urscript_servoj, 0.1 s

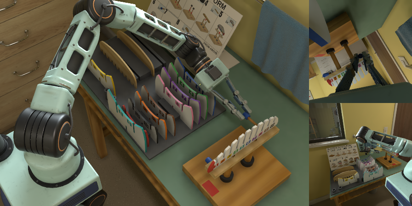R joints -40 73 -44 84 -31 53 142, 599 -144 160, 8 -93 -36, 97 -1 26, 16. Torso joints 379. Base. Camera -65 -584 1195, 36 49 -80, 80 -60 -1
servoj([-0.7009, 1.2705, -0.7685, 1.4663, -0.5480, 0.9300, 2.4708])
rq_move(225)
set_torso([0.379])
set_base([0.000, 0.000, 0.0000])

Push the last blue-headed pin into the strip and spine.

servoj([-0.6890, 1.2718, -0.7757, 1.4736, -0.5531, 0.9103, 2.4691])
rq_move(255)
